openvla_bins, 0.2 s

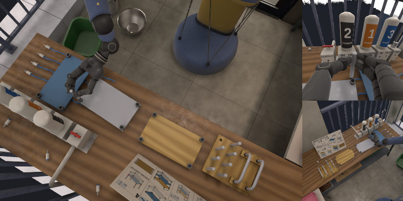R -344 -38 1015, -63 77 10, -75 -64 17, 7, tips 0 -12 176, 15 17 177, -15 17 177. Base. Camera 1112, 0 -28 -96

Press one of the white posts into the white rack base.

126 128 134 124 126 130 0 128 128 128 128 128 128 128 128 128 128 128 128
